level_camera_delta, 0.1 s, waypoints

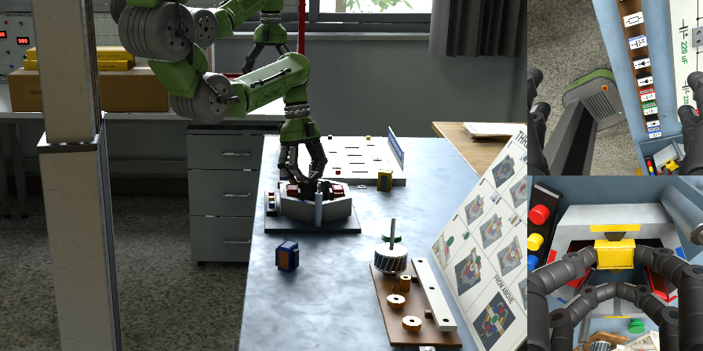R 100 503 1409, 13 97 -23, 86 0 50, 27, tips 18 -21 146, 18 22 146, -18 5 141, -18 -5 141. L 20 333 1839, 0 100 0, 95 0 -32, 126, tips 18 74 147, 18 -74 147, -18 -74 147, -18 74 147. Base. Camera 574, 0 33 94, 100 0 0

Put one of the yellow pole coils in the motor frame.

R500503500500499500485t500528487i500461480m500480489r500520489 L500500500500500500500 B500500500
